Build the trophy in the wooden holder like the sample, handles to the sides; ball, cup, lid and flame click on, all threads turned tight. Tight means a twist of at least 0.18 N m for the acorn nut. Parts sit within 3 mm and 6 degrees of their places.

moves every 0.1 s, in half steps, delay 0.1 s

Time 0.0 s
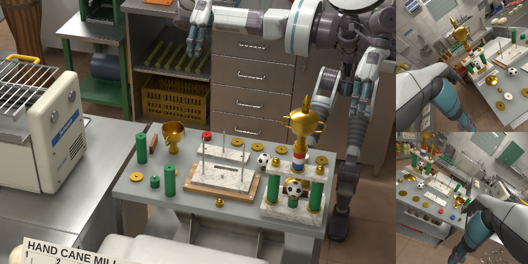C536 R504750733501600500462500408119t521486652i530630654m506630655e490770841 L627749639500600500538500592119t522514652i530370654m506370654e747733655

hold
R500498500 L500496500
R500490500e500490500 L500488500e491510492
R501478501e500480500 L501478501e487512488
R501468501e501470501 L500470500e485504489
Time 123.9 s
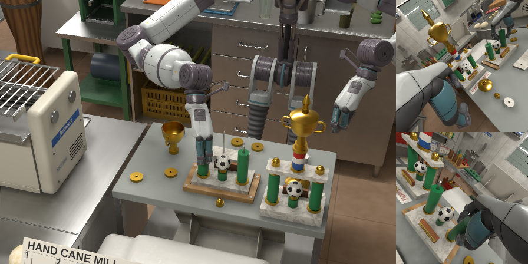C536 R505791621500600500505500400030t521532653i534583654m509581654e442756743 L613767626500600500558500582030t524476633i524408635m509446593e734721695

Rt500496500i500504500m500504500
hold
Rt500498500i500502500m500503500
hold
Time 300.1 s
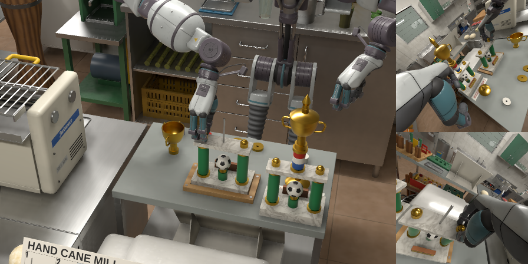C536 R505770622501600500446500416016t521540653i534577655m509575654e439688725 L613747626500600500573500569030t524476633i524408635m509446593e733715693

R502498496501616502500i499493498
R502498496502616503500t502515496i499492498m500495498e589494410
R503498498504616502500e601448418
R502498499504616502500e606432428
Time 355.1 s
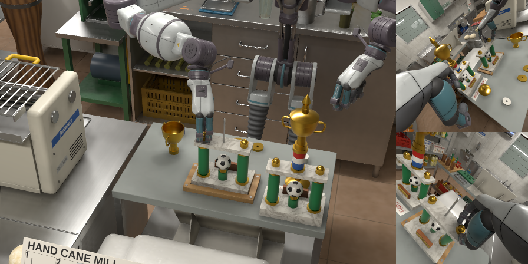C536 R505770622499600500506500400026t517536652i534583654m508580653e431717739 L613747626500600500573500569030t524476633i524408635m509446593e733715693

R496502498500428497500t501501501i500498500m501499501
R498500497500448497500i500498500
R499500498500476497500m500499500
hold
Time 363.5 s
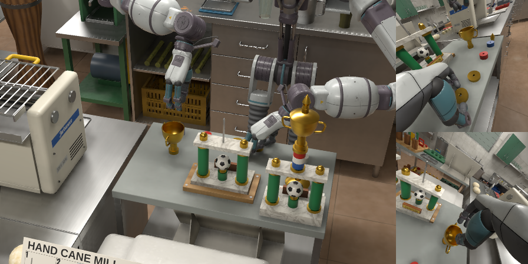C536 R485768664499600500455500411028t521534653i534582655m508583655e418712774 L553818666489598518585500552028t524475633i525409635m509446593e696763680

Lt500499500i500499500
Lt500499500i500501500
Lt500497499i500503499m500500496
Lt500496499i500505499
L500500500m500500496
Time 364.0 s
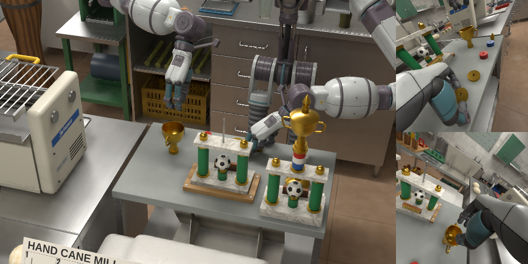C536 R485767664499600500455500411028t521534653i534582655m508583655e418712774 L553819666489598518585500552024t525472633i525411634m509445592e696763680

L500490500t500495499i501505499m500500496
L500476500i501505499m500500496
R500500500 L499460498m500500496
L499444498m500500496
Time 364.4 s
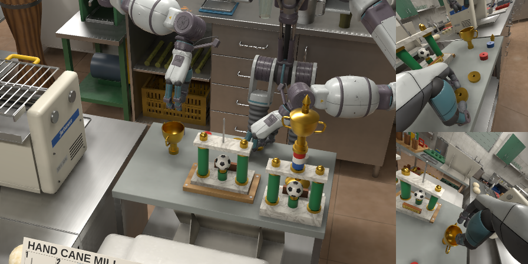C536 R485767663499600500455500411028t521534653i534582655m508583655e418712774 L553816666489598518585500552023t524472633i525412634m509445586e696762679

L498424494500494500500t500498500i500503500m500500496e498470480
L496410488502486499500e495468476
L493402480502480499500m500499500e486470473
L492404471500478500500m500500501e481472469
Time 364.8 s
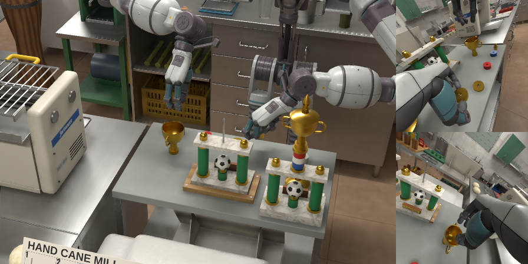C536 R485767663499600500455500411028t521534653i534582655m508583655e418712774 L552804665489598517584500555023t524472633i525412635m509445581e696757675

L488406462500478500500t500497499i501504499m500499500e474470467
L483408456500478500500t500496499i501505499m500500498e466470465
L479410449499478498500i501505498e459466463
L475420447499478498500m500500498e453468462
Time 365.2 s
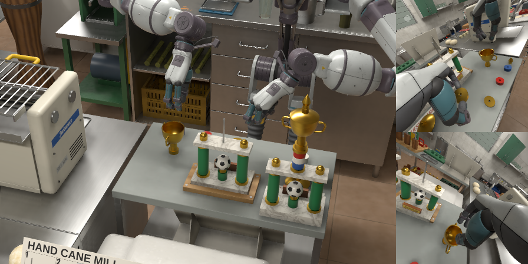C536 R485767663499600500455499411028t521534653i534582655m508583655e418712774 L550780656485598515572500569024t524472633i525412635m509444581e691751669

L468422442500478500500i500504499
L464424439500476500500t500498499i500502499m500500501
L459430436499476498500m500500503
L454436435499478498500t500497499
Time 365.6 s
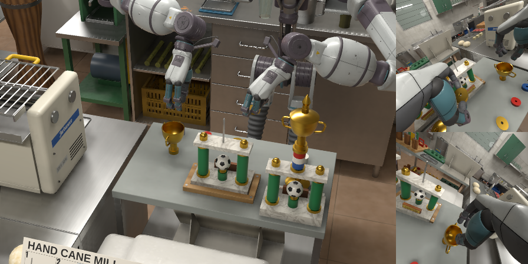C536 R485768663499600500455500411028t521534653i534582655m508583655e418712774 L543763644483598513559499581023t524472633i525412635m509445579e680744661

L447442432498478501500i501504499m500500501
L444452432498478501500t500496499m500500499e426466469
L440464432497482500500i501505499m500500498
L438474433497486500500t500495499m500500498
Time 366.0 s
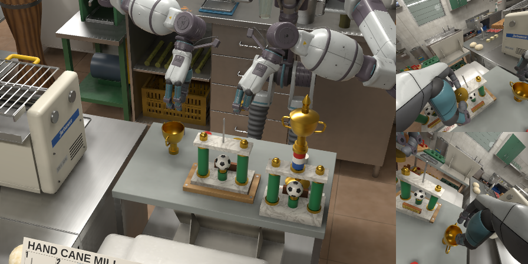C536 R485768663499600500455500411028t521534653i534582655m508583655e418712774 L532750629481598511545499589023t524472633i525412635m509445581e664737653

L445492446i500506499
L454506459m500500499
L473518475
L487518489498498501500
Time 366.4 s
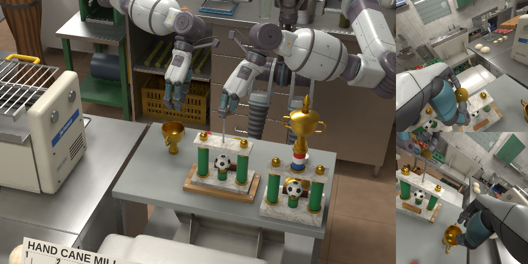C536 R485768663499600500455500411028t521534653i534582655m508583655e418712774 L521748618481598509539499592023t524472633i525412635m509445580e650734650

L498512497i501504499
Lt500497499i500503499
Lt500498499i500502499m500500502
Lm500500503
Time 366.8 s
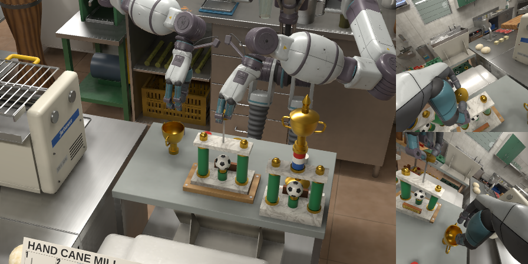C536 R485767663499600500455499411028t521534653i534582655m508583655e418712774 L519750616481598509538500592023t524472633i525412635m509445579e649735650

L500502500
Lm500501502
hold
hold
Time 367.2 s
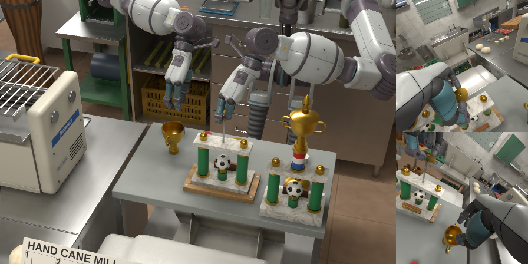C536 R485767663499600500455500411028t521534653i534582655m508583655e418712774 L519750616481598508538500592023t524472633i525412635m509446583e649735650

L501506502
L502512503
L502518503
L501520502
L501532502e508510504
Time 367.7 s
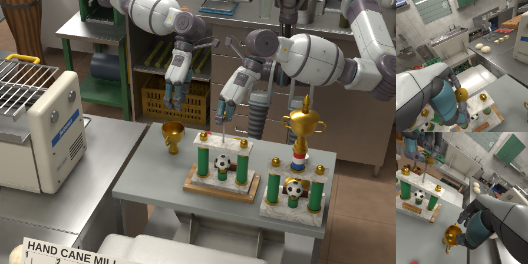C536 R485768663499600500455500411028t521534653i534582655m508583655e418712774 L519752617481598508538500592023t524472633i525412635m509446583e649737651

L500546500
L500562500
L500574500
L500568500
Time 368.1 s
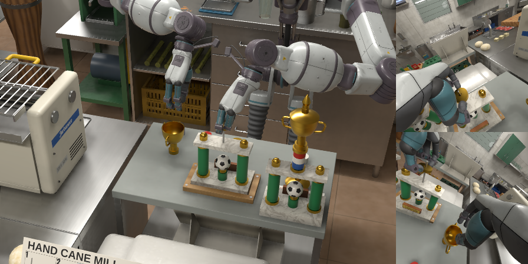C536 R485767664499600500455500411028t521534653i534582655m508583655e418712774 L519762617481598508538500592023t524472633i525412635m509446583e651741652

L500552500
L500532500e506510505
L498522501
hold
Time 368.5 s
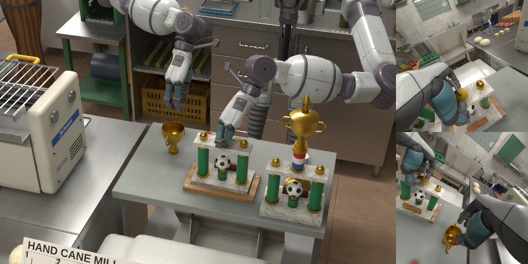C536 R485767663499600500455500411028t521534653i534582655m508583655e418712774 L519774617481598508538500592023t524472633i525412635m509446583e652747655

L501506502
hold
hold
hold
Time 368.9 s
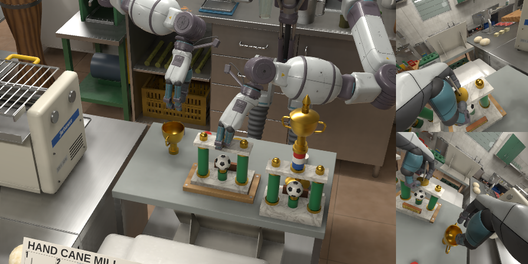C536 R485768663499600500455500411028t521534653i534582655m508583655e418712774 L519775617481598508538500592023t524472633i525412635m509446583e653747655

R494506519500506500500t500498500i500501500m501501500 L500498500t500499500m500500501
R488514542500512500500t500495500i500505500m501505500 Li500501500
R480526565500516500500t500492500i500508500m500508500 Lt500501500i500499500m500500499
R473538580500522500500t501493500i500507500m500507500 L500496503m500500499
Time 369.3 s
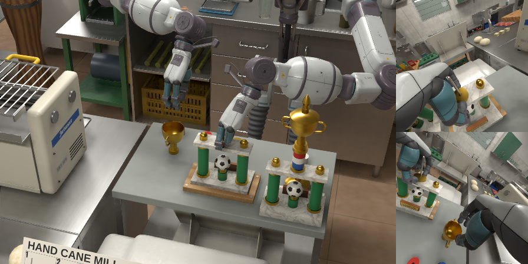C536 R484769667499600500452500412032t521532653i534584655m509584655e418712777 L519775617481598508538500592023t524472633i525412635m509446584e653747655

R471554584500524500500 L498482501t500501500i500499500
R475566579500526500500 L503466500499502498500t500501500i500499500
R486578559500526500500t500499500 L520454498498504497500t500503500i500498500
R499586537500524500500e502522496 L543452494499504496500m500500505
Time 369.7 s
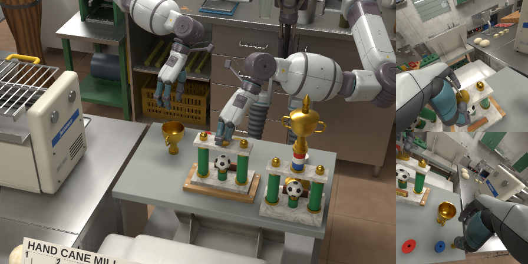C536 R478782687500600499435499424046t522525653i534591655m509591655e417713792 L520770617481598508539500592026t524474633i525410635m509446583e652745654

R518582512501520502500e504532458 L569452493499506496500m500500507
R531568495501518502500 L590456495498508494500m500500507
R533548491503514500500 L603470503498508494500m500500505e590472512
R527530493500510500500 L607484513498508494500m500500503e598478521
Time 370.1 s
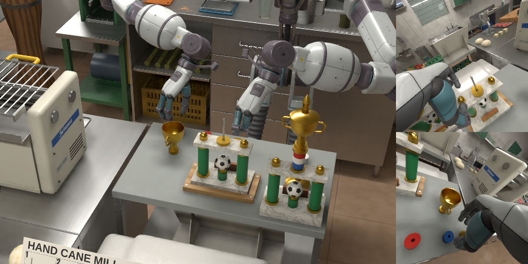C536 R482798689500600500425500434046t522525653i534591655m509591655e418720786 L536760616485599507544500590029t524476633i525408635m509446590e663740654

R515514497500504500500 L606498518497508492500m500500502e600484530
L604512519497508492500e599492536
L603522520498508494500e599494543
L602532519500508493500e598496548
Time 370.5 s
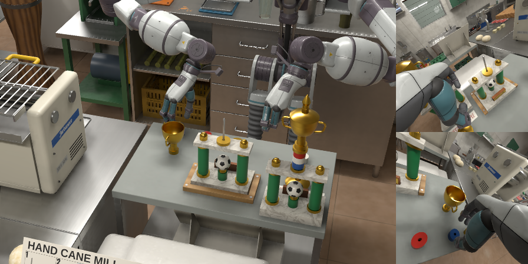C536 R484801688500600500423500436046t521525653i534591655m509591655e419724780 L559760620490599504549501587029t524476633i525408635m509446592e685736660

L600534517498508494500e594492553
L599538516498508494500
L599542516497508492500
L598542514497508492500
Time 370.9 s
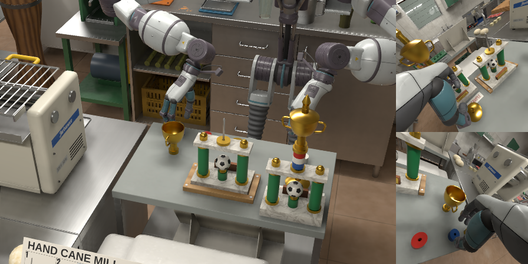C536 R484801688500600500423500436046t522525653i534591655m509591655e419724780 L581768623495600502554501584029t524476633i525408635m509446593e706735672

L595548513498508494500
L593548510498508494500
L587544509
L578540506
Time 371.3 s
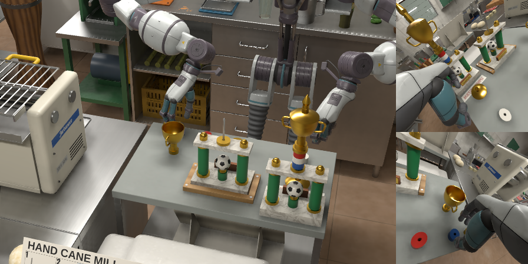C536 R484801688500600500423500436046t522525653i534591655m509591655e419724780 L601778626500600500559500581029t524476633i525408635m509446593e723732686

R500500500 L561532503e542474546
L542522500e528478529
L520510498
L506508501
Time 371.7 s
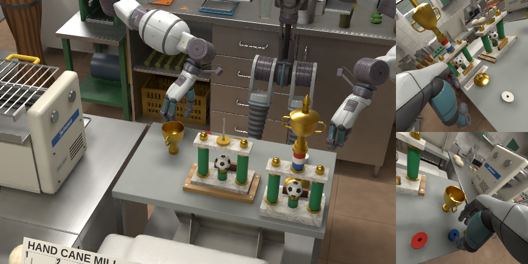C536 R484801688500600500423500436046t521525653i534591655m509591655e419724780 L613784626500600500559500581029t524476633i525408635m509446593e733726696

hold
hold
R501518502
R501536502
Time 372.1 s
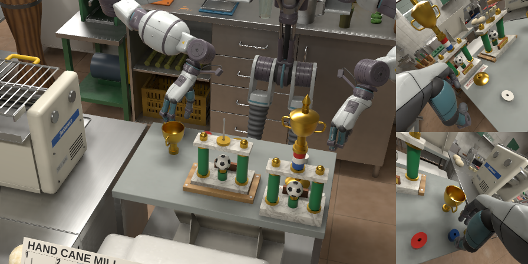C536 R484801688500600500423500436046t522525653i534591655m509591655e419724780 L613784626500600500559500581029t524476633i525408635m509446593e734726697

R500548500
R500548500
R500538500
R502526499
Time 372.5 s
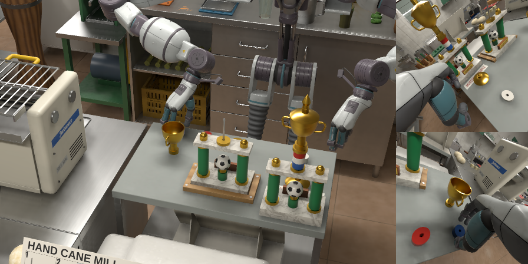C536 R484811688500600500423500436046t522525653i534591655m509591655e420728779 L613785626500600500559500581029t524476633i525408635m509446593e734726697

R502512499
hold
hold
Rt500502500i500497500m500498500
Rt500505500i500494500m500494500
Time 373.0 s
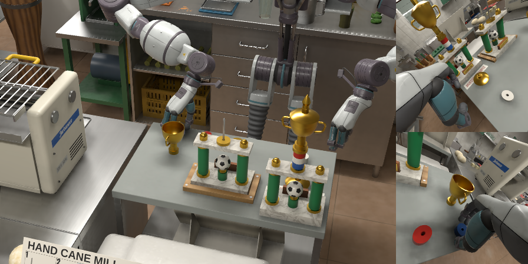C536 R484813688500600500423500436046t522525653i534591655m509591655e420729779 L613784626500600500559500581029t524476633i525408635m509446593e734726697

Rt500505500i500494500
Rt500504500i500494500m500494500
Rt500504500i500494500m500494500
Rt500504500i500494500m500494500
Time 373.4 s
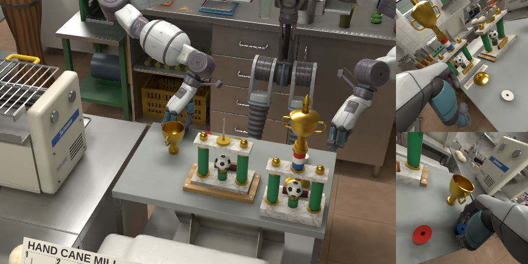C536 R484813688500600500423500436033t522530653i534583655m509584655e420729779 L613784626500600500559500581029t524476633i525408635m509446593e734726697

Rt500504500i500493500m500494500
Rt500501499i500498499m500499499
Rt500507498i499497498m500498498
Rt501513497i499495498m500496498
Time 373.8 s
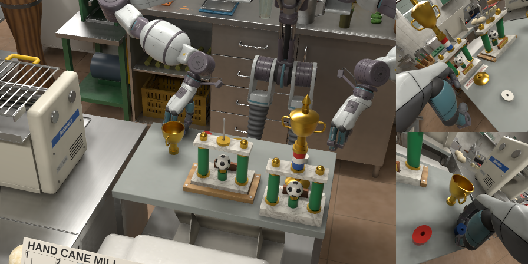C536 R484813688500600500423500436029t521530653i534579655m509580655e420729779 L613784626500600500559500581029t524476633i525408635m509446593e734726697

R500498500t501516497i499493498m499494498
R500488500t501514497i499492498
R500472500
R498450501m500494498e495474503
